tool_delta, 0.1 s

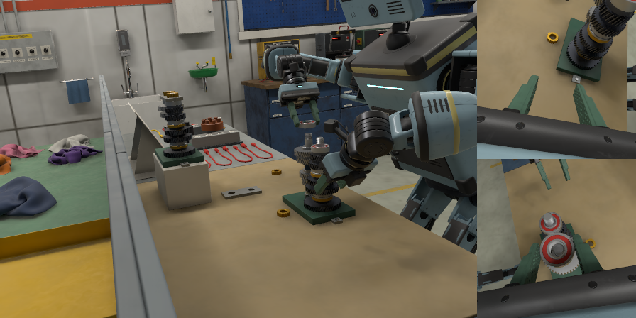R 175 224 1184, 11 71 -70, -99 0 -16, 49. L 189 335 939, -28 71 65, 92 -1 39, 54. Base. Camera 475, -2 26 97, 100 8 0

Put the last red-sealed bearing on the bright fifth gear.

R500500505499500501488 L501500500
